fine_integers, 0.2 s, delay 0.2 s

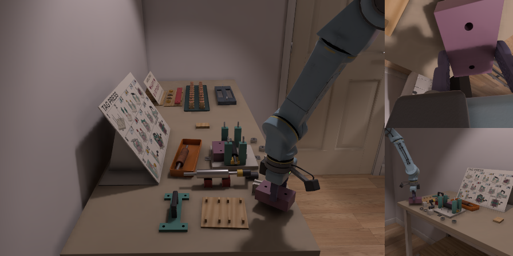R 514 93 58, 3 1 -100, 29 -96 -1, 53. Base. Camera 127 605 529, 76 -51 -41, -57 -82 -3
51426,9274,5793,-30974,-4578,-479,5276,0,0,0

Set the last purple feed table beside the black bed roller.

56704,6914,11971,-31254,-1745,-363,4374,0,-5,-2
